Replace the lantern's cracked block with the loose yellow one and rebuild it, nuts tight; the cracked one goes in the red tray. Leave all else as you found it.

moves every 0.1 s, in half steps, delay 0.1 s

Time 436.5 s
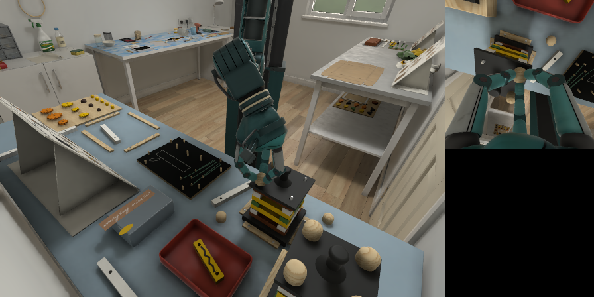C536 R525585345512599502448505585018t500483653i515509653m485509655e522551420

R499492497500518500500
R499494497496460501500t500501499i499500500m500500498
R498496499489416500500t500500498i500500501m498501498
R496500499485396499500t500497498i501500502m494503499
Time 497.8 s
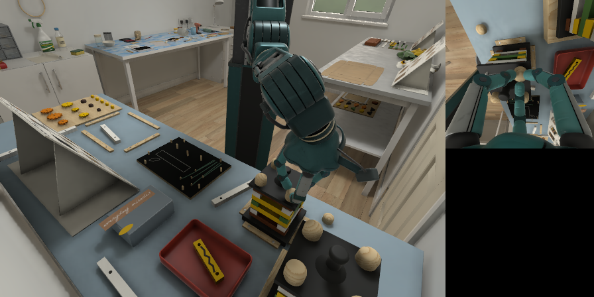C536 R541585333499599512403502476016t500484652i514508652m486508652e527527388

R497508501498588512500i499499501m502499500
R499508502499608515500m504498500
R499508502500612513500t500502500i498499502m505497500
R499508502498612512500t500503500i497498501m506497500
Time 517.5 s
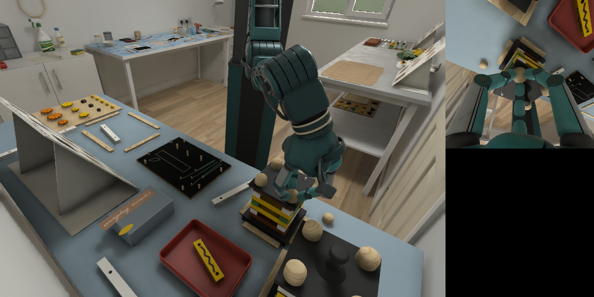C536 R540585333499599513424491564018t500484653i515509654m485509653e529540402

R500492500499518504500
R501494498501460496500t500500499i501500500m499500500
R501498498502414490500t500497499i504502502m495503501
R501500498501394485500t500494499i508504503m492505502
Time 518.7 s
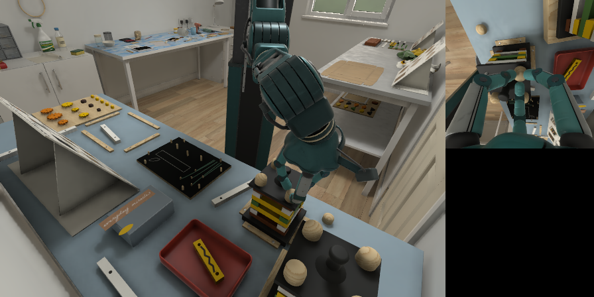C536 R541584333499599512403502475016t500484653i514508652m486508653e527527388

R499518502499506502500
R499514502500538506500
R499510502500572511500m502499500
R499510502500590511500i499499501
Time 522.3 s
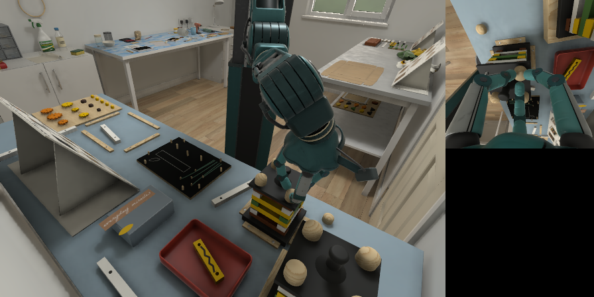C536 R540584333499599512403502475017t500484653i515508652m485508653e526527388

R498496499496534505500t500492499i507504500m493504499
R497492501494564506500t500490500i508505500m492505500
R501492504492578505500
R501494504490580505500
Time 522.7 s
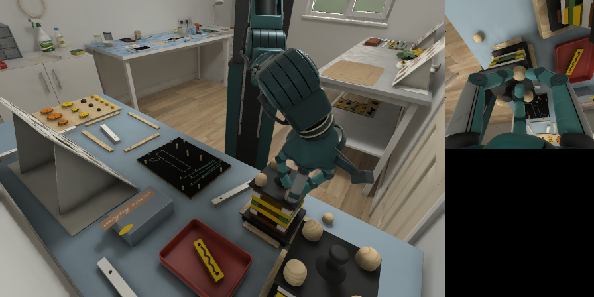C536 R540583333499600510400499500028t500477652i519511652m481511652e526533393

R501498504490578505500t500499500
R501500504490576503500
R501510503491564501500
R499522502494548500500
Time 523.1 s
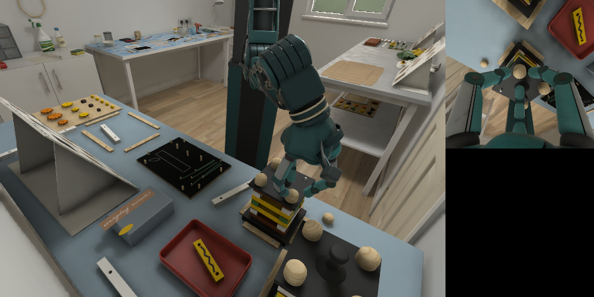C536 R540582334500600503417498556035t500474653i523513652m478513653e528543405

R499528502497526501500
R500526500
R500516500500500500500
R500506500
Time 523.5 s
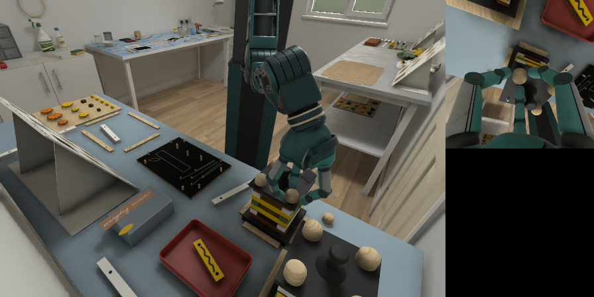C536 R540587334500600500432500573035t500474653i523513652m478513653e529546410

hold
hold
Rt500503500i498499500m503498500
Rt500509500i493496500m505497500
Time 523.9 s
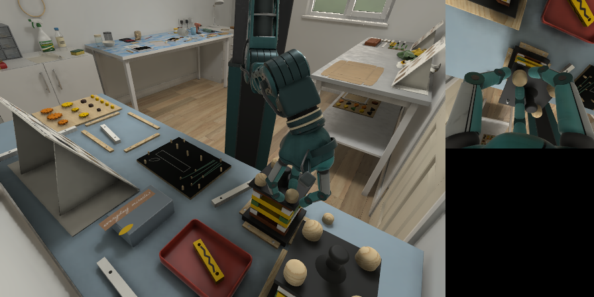C536 R540588334500600500432500573035t500474653i523513652m478513653e529546411

Rt500505500i491495500
Rt500505500i496498500m505497500
Rt500501500m503498500
Rt500512494i486492492m514492492
Rt500521489i475486484m524486484
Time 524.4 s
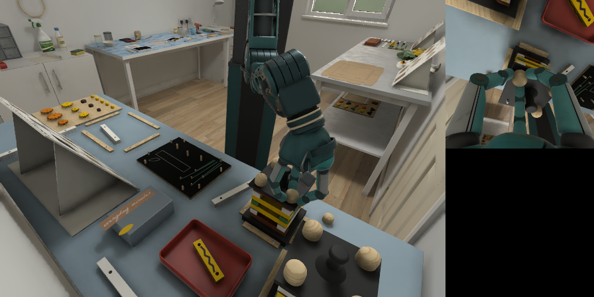C536 R540588334500600500431500573025t500479653i518510653m482510653e529546411

Rt500522488i474485482m525486483
R498498499500504500500t500522488i473484482m525485483
R498498499500528500500t500524487i470482479m528484480
R498498499500552500500t500527484i468481475m531482476
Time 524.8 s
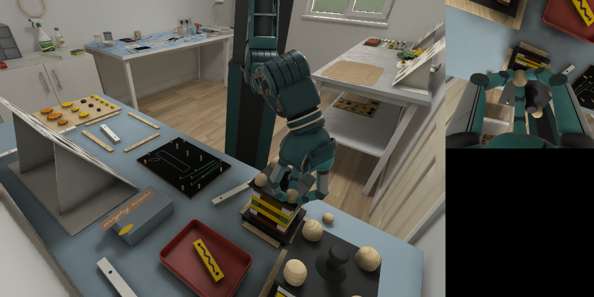C536 R540588334500600500432500573021t500481652i517510652m484509652e529546411

R500498500498564499500t500528483i466480473m532481474
R500498500497560501500t500523487i473484481m527484481
R500498500499538502500t500522488
R500498500500514500500t500525486i471482478m530483478
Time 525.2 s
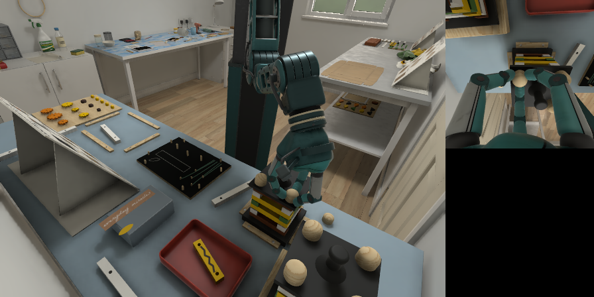C536 R540588334500600500468500595020t500482652i516509651m484509652e531548414

Rt500528484i468481475m532481475
Ri468481475
Ri468481475
Ri468481475
hold
R499496502
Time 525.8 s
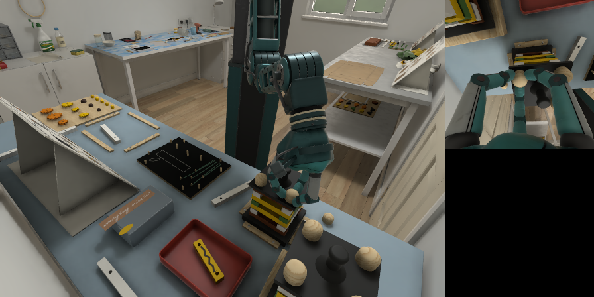C536 R540588334500600500473500596019t500482652i516509651m484509652e532548414

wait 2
Rt500521489i474485483m526485483
Rt500507497i491494496m509494496
Rt500499500i501500500m499500500
Rt500499500
Rt500499499i501501499m499501499
Rt500499499i501501499m499501499
Rt500496500i504502500m496502500
Rt500494500i504503500m495503500
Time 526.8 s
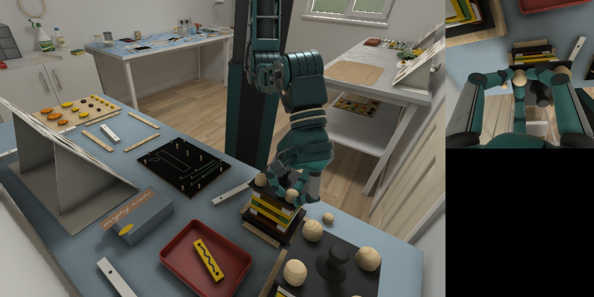C536 R540588334500600500474500596026t500479652i518510651m482511652e532548414

Rt500496501i504502501m496502501
hold
hold
hold
R500500500500496500500
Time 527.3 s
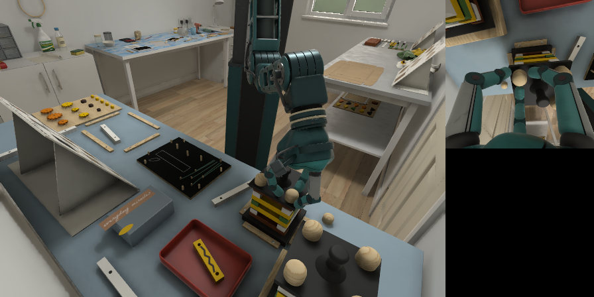C536 R540588334500600500474500597035t500474653i522513652m477513653e532548414

R500500500500474500500
R500500500500450500500
R500500500500440500500
R498500499500442500500
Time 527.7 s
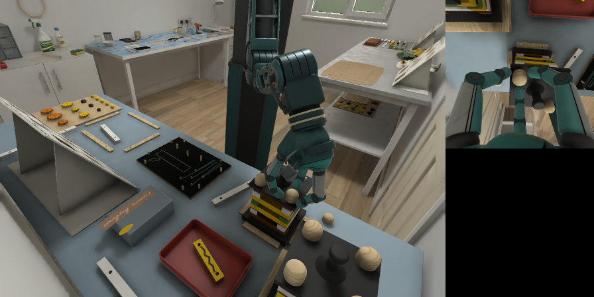C536 R540588334500600500451500587035t500474653i522513652m477513653e530548413

R501500498500462500500
R500500500
hold
hold
